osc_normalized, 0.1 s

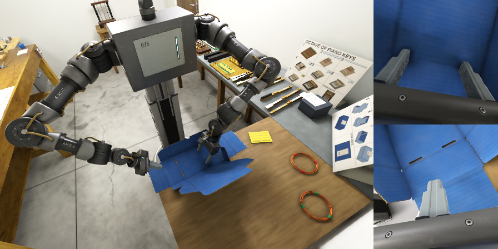R 399 -207 874, 18 66 -73, 97 -26 0, 0. L 432 25 842, -1 -42 -91, -100 1 0, 80. Base. Camera 887 -210 1632, -64 24 -73, 44 89 -10

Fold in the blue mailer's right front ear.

[-0.127, -0.013, -0.039, 0.029, -0.006, -0.042, 1.00, -0.003, 0.000, -0.031, 0.000, 0.000, 0.000, -0.46, 0.000, 0.000, 0.000]
